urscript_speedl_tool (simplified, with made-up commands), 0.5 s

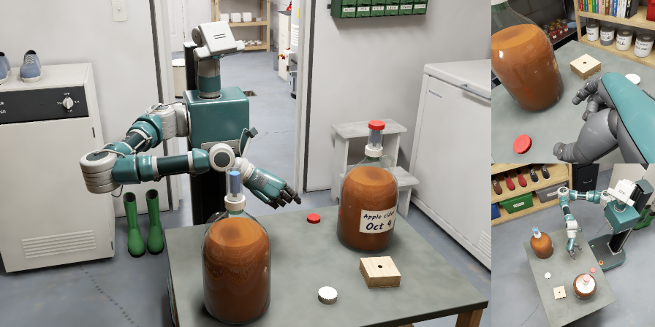R 109 641 1145, 53 72 46, 66 -1 -75, 41, tips 15 8 124, 15 85 125, 6 44 74, -10 40 66, -21 39 59. Base. Camera 792, -1 43 90, 100 1 0

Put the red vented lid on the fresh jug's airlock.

speedl(in_tool([0.021, -0.008, 0.222, 0.40, -0.04, -0.41]), a=5)
rq_move(144)
set_thumb([0.000, 0.000, 0.000])
set_index([0.000, 0.000, 0.000])
set_middle([0.000, 0.000, 0.000])
set_ring([0.000, 0.000, 0.000])
set_little([0.000, 0.000, 0.000])
set_base([0.000, 0.000, 0.000])
